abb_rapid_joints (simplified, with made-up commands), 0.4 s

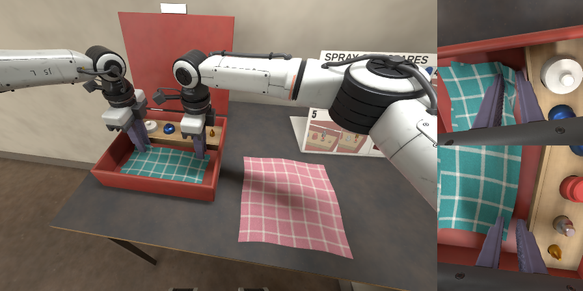R joints 92 -2 -97 64 95 -85 -15, 500 53 29, 0 0 -100, 99 -16 0, 20. L joints 104 39 -114 84 -78 76 -57, 529 241 28, 0 0 -100, 99 -16 0, 20. Torso joints 278. Head 0 48. Camera 149 0 445, 67 0 -74, 0 -100 0
T_ROB_R: MoveAbsJ [92.4,-1.8,-97.0,64.2,95.4,-84.8,-15.3], v10, fine, tool0;
T_ROB_R: g_MoveTo 19.7;
T_ROB_L: MoveAbsJ [103.9,38.7,-114.3,84.4,-77.6,76.1,-57.1], v10, fine, tool0;
T_ROB_L: g_MoveTo 19.9;
Set_torso [278.0];
Set_head [-0.1,47.9];

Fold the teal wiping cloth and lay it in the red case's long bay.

T_ROB_R: MoveAbsJ [95.5,-1.8,-94.8,64.1,97.1,-88.0,-15.5], v100, fine, tool0;
T_ROB_L: MoveAbsJ [109.6,44.7,-115.7,94.4,-77.0,77.8,-53.7], v150, fine, tool0;
Set_torso [276.9];
